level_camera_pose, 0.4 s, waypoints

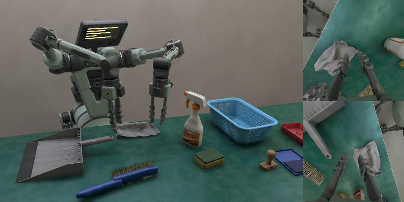R -128 512 945, 10 99 -4, 38 0 93, 32. L 46 523 997, -4 99 -10, 93 0 -37, 32. Camera 595, 2 40 92, 100 -4 0
R468628486510599496538500593032 L511631499496599490593500463032

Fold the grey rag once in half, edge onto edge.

R470637486510599496537500593032 L515638494496599490593500463032
